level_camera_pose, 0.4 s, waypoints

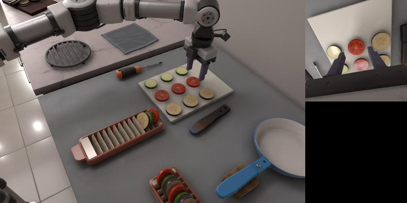R 171 527 629, 1 100 0, 52 -1 -85, 59. Base. Camera 593, 2 74 67, 100 -3 0
R543632407501600500552499415059 B500500500

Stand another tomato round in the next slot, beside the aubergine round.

R543641408501600500552500415059
